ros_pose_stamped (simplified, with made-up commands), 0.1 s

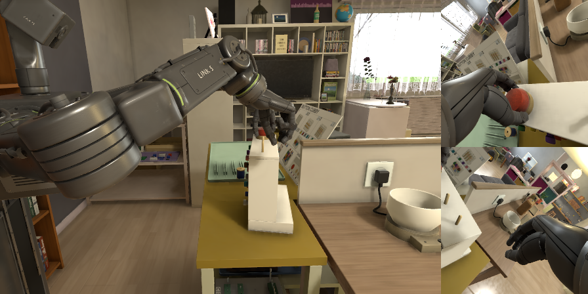R 583 -282 1061, 14 0 -99, 99 -3 14, 6, tips 12 30 105, 20 48 105, 5 48 105, -8 34 56, -17 33 50. L 668 -37 1019, 0 0 -100, -97 -23 0, 41, tips 12 -13 105, 20 -67 106, 5 -67 106, -8 -36 47, -18 -35 43. Base. Camera 308 -769 1200, 27 92 -27, 96 -29 -2
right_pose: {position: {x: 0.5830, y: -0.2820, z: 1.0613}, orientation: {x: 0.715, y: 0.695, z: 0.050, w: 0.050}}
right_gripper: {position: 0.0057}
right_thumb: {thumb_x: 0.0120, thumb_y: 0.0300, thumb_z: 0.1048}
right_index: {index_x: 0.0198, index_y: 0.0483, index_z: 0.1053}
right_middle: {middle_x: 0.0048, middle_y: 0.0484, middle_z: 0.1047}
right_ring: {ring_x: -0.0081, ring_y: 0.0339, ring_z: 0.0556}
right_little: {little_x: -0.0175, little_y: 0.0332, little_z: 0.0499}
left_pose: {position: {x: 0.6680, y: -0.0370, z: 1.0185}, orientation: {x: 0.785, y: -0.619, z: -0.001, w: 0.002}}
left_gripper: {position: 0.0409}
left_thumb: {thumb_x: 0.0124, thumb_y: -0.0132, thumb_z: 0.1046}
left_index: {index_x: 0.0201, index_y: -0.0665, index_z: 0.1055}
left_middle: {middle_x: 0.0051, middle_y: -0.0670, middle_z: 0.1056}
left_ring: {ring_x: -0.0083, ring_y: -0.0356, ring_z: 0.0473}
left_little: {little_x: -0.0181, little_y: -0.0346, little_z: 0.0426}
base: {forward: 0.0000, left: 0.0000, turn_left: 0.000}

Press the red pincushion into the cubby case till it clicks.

right_pose: {position: {x: 0.5827, y: -0.2821, z: 1.0613}, orientation: {x: 0.715, y: 0.695, z: 0.050, w: 0.051}}
right_gripper: {position: 0.0056}
right_thumb: {thumb_x: 0.0116, thumb_y: 0.0306, thumb_z: 0.1041}
right_index: {index_x: 0.0191, index_y: 0.0477, index_z: 0.1052}
right_middle: {middle_x: 0.0048, middle_y: 0.0485, middle_z: 0.1047}
right_ring: {ring_x: -0.0082, ring_y: 0.0339, ring_z: 0.0549}
right_little: {little_x: -0.0173, little_y: 0.0332, little_z: 0.0501}
left_pose: {position: {x: 0.6676, y: -0.0377, z: 1.0217}, orientation: {x: 0.786, y: -0.618, z: 0.000, w: 0.001}}
left_gripper: {position: 0.0426}
left_thumb: {thumb_x: 0.0123, thumb_y: -0.0126, thumb_z: 0.1046}
left_index: {index_x: 0.0200, index_y: -0.0680, index_z: 0.1056}
left_middle: {middle_x: 0.0051, middle_y: -0.0677, middle_z: 0.1055}
left_ring: {ring_x: -0.0085, ring_y: -0.0351, ring_z: 0.0473}
left_little: {little_x: -0.0178, little_y: -0.0346, little_z: 0.0425}
base: {forward: -0.0001, left: -0.0001, turn_left: 0.000}
